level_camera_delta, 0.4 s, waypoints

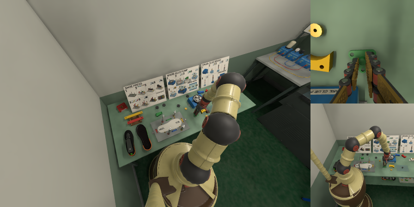R 441 981 522, 0 100 0, -91 0 -41, 14. Base. Camera 1014, 0 83 55, 100 0 0

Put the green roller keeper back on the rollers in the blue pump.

R508358532500501500495 B500500500
